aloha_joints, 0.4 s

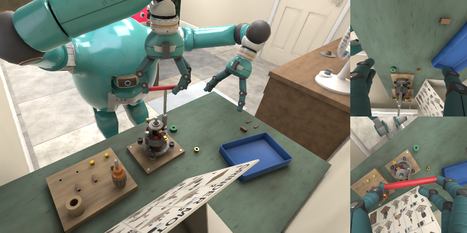R joints 145 49 -70 87 117 -106 11, 473 -29 246, 1 3 -100, 43 90 3, 74, tips 0 -50 145, 12 56 146, -12 26 145. L joints 93 91 -36 113 -62 85 57, 470 225 131, 5 -42 -90, 99 11 1, 126, tips 0 75 145, 12 -74 147, -12 -74 147. Torso joints 316. Base. Camera 854 -263 526, -62 45 -65, 54 84 7
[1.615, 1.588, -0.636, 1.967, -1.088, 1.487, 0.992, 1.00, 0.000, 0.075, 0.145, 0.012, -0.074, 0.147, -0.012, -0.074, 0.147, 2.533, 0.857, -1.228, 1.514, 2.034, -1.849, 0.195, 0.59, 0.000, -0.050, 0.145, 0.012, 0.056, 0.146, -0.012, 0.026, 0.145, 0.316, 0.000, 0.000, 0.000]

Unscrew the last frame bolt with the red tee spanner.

[1.614, 1.587, -0.636, 1.966, -1.088, 1.487, 0.991, 1.00, 0.000, 0.075, 0.145, 0.012, -0.074, 0.147, -0.012, -0.074, 0.147, 2.534, 0.854, -1.243, 1.504, 2.040, -1.838, -0.178, 0.47, 0.000, -0.027, 0.143, 0.012, 0.023, 0.143, -0.012, 0.026, 0.145, 0.316, 0.000, 0.000, 0.000]
